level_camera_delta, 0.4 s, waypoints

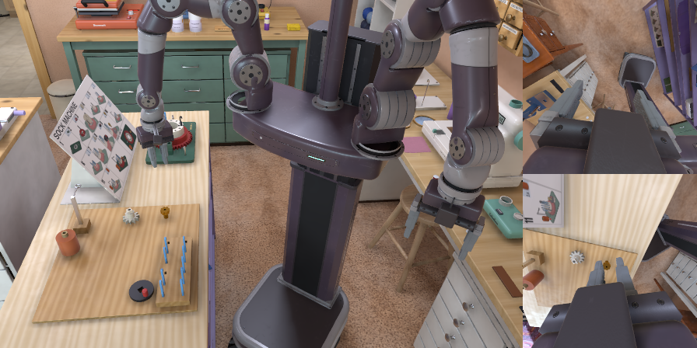R -293 745 1003, 0 100 1, 87 0 50, 24. L 359 584 544, 0 100 0, -85 0 53, 94. Base. Camera 1738, 2 62 79, 100 -3 0

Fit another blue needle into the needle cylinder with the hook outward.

R533514347498530500500 L500500500500500500500 B500500500
